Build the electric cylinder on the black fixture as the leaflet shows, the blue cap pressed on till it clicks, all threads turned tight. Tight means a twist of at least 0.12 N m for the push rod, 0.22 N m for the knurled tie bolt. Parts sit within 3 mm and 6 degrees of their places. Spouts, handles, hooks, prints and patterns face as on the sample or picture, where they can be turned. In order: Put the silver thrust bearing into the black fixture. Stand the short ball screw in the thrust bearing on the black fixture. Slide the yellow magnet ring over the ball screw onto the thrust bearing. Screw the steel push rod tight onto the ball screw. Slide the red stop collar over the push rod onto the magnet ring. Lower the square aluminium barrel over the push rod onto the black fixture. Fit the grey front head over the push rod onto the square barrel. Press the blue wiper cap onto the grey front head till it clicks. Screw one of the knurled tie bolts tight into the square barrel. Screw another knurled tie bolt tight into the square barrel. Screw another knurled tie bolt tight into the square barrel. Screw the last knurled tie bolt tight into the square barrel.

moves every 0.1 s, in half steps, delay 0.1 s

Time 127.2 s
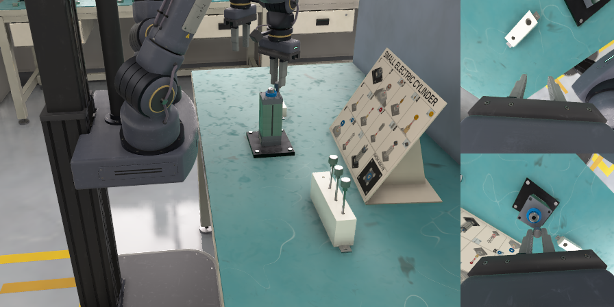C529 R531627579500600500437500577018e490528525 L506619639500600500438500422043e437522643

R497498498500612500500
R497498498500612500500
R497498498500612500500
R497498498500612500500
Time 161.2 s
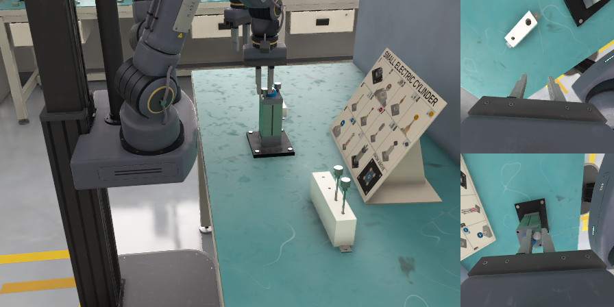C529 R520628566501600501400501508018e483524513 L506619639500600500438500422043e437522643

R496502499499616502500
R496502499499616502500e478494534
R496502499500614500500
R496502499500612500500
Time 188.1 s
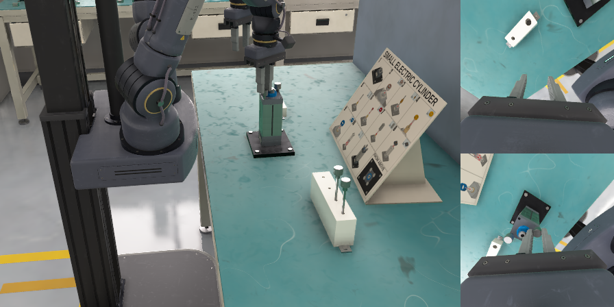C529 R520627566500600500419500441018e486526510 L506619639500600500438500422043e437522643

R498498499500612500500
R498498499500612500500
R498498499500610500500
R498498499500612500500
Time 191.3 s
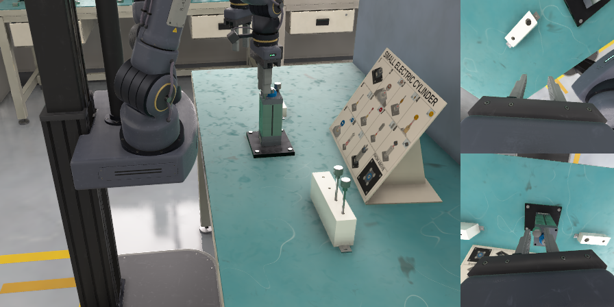C529 R520627566500600500461500592027e477522519 L506619639500600500438500422043e437523643

R498498499500398500500e513504485
R498498499500396500500
R498498499500394500500
R498500499501396498500
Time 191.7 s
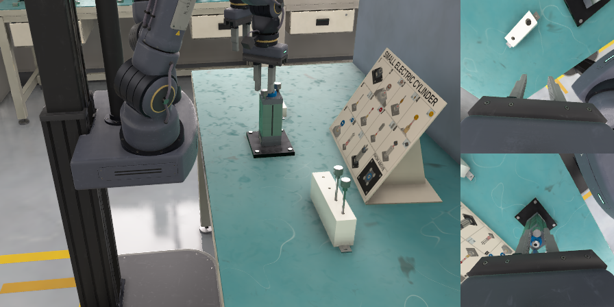C529 R520627566500600500408500539027e481523516 L506619639500600500438500422043e437523643

R497500498503396500500
R497498498500396500500
R498498499500398500500
R500500500500398500500
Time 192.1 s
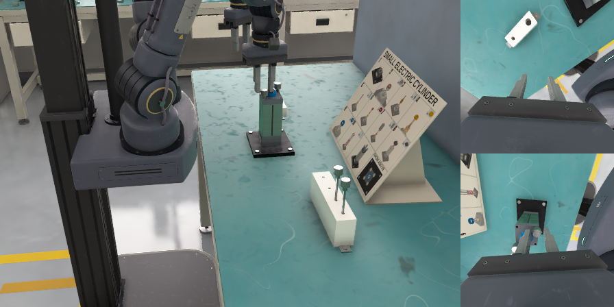C529 R520627566500600500407500463027e484525511 L506619639500600500438500422043e437523643

R498500499500398500500
R497498498500396500500
R497498498501396498500
R498500499501396498500
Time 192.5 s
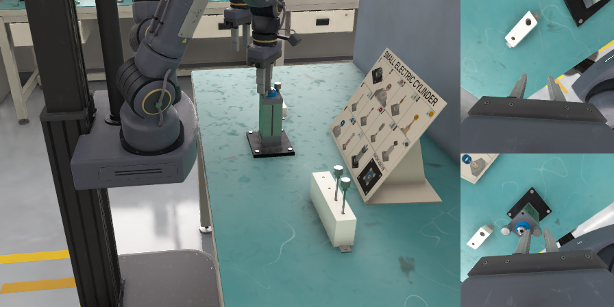C529 R520627566500600500459500409027e488527508 L506619639500600500438500422043e437523643

R498500499500404500483
R498500499500436500500
R498498499500476500500
R498498499
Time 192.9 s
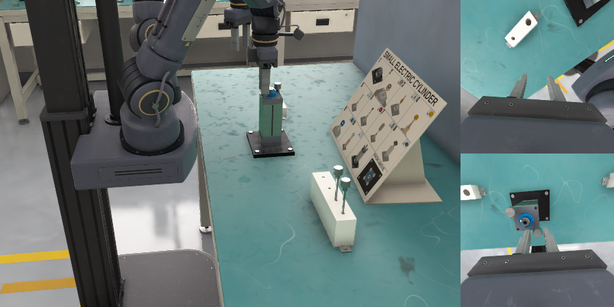C529 R520627566500600500514500401027e492529505 L506619639500600500438500422043e437523643

hold
hold
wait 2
R498498499500542500500e489492512
R498498499500586500500
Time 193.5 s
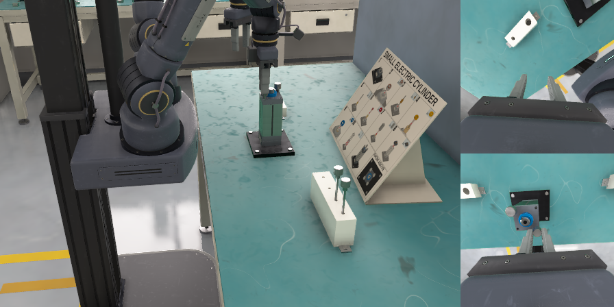C529 R520627566500600500514500401018e492529505 L506619639500600500438500422043e437523643

R498498499500602500500
R498498499500606500500
R498498499500606500500
R498498499500606500500
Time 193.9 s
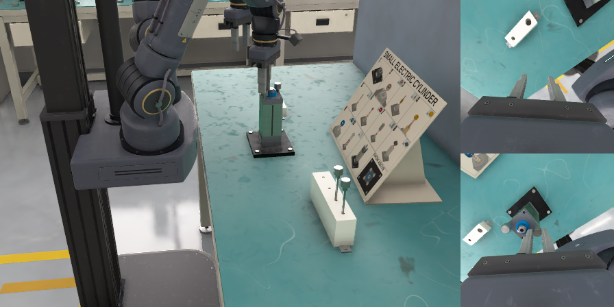C529 R520627567500600500447500415018e488527508 L506619639500600500438500422043e437522643

R498498499500604500500
R497498498500606500500
R497498498500606500500
R497498498500606500500
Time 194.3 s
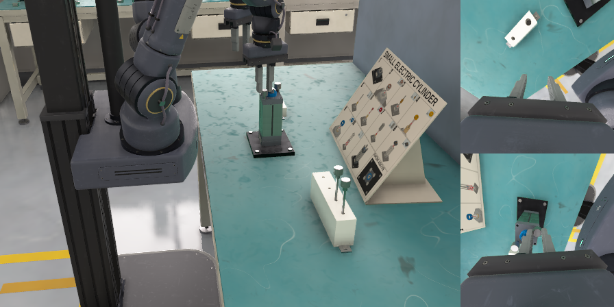C529 R520627567500600501403500477018e484525512 L506619639500600500438500422043e437522643

R497498498499606502500
R497498498499604502500
R497498498500606500500
R497498498500606500500
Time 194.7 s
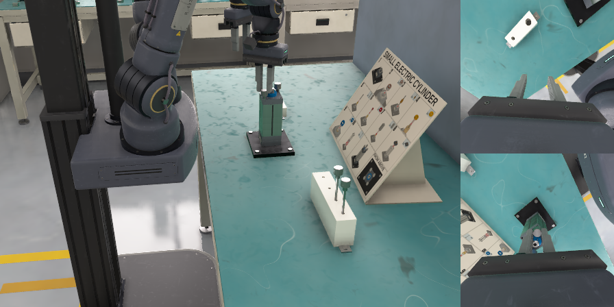C529 R520627567500600500414500552018e481523515 L506619639500600500438500422043e437522643

R497498498499606502500e479494527
R497498498499604502500
R497498498500604500500
R496498499500606500500
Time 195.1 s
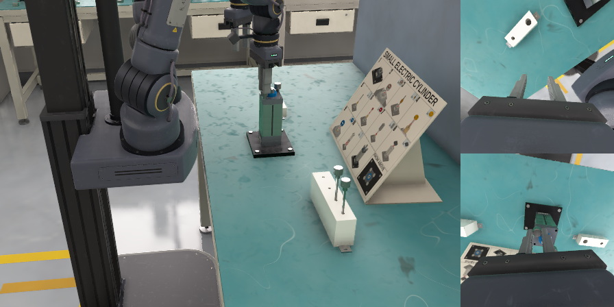C529 R520627566500600500467500594018e477522520 L506619639500600500438500422043e437523643

R496498499500606500500
R496498499502602501500
R496498499502588501500
R496498499500574500500
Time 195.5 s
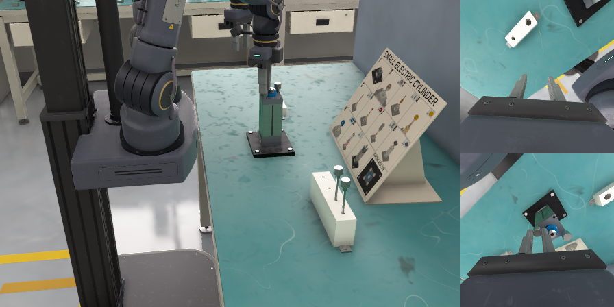C529 R520627566500600500541500591018e473521525 L506619639500600500438500422043e437523643

R496498499500564500500
R497498500502564501500
R498498499502566501500
R498498499500560500500
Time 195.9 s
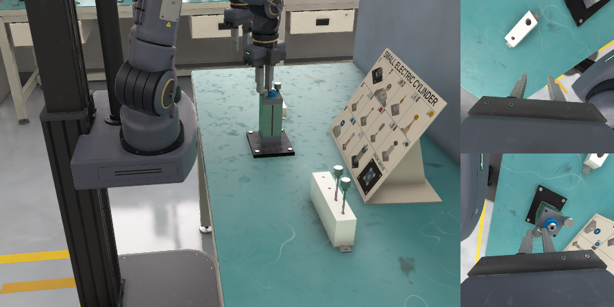C529 R520627566500600500582500557018e470521529 L506619639500600500438500422043e437523643

R497498498500538500500
R497498498500516500500
hold
hold
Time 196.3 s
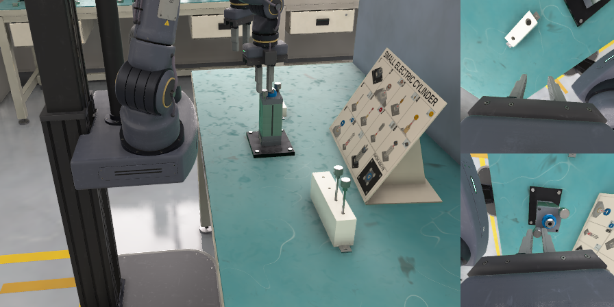C529 R520627567500600501596500528018e468521531 L506619639500600500438500422043e437523643

R498498496500502500510
hold
hold
hold
hold
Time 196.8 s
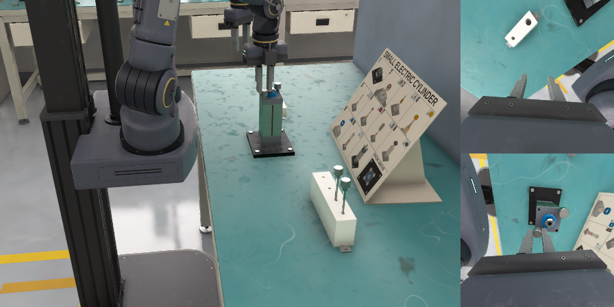C529 R520627567500600501596500527024e468521531 L506619639500600500438500422043e437523643

R498500499
R500492500
R498478499
R503466485500490500508
